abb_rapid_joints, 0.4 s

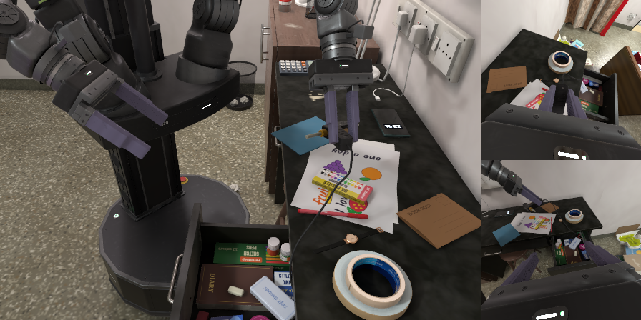R joints 20 -23 -9 143 45 42 66, 409 -234 345, 60 50 -62, 70 -71 11, 110. L joints -8 20 1 111 9 18 138, 606 60 300, 51 -41 -76, -62 -79 2, 26. Torso joints 473. Camera 891 -465 676, -59 53 -61, 67 74 0
T_ROB_R: MoveAbsJ [20.5,-22.7,-9.3,142.7,44.7,41.8,66.1], vmax, fine, tool0;
T_ROB_R: g_MoveTo 110.0;
T_ROB_L: MoveAbsJ [-8.2,20.3,0.5,110.7,8.6,17.7,137.9], vmax, fine, tool0;
T_ROB_L: g_MoveTo 26.5;
Set_torso [472.8];

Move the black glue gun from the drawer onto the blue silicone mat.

T_ROB_R: MoveAbsJ [20.4,-22.8,-9.3,142.8,44.7,41.7,66.1], vmax, fine, tool0;
T_ROB_L: MoveAbsJ [-15.3,7.3,-11.1,120.4,-3.0,25.4,150.5], vmax, fine, tool0;
T_ROB_L: g_MoveTo 0.0;
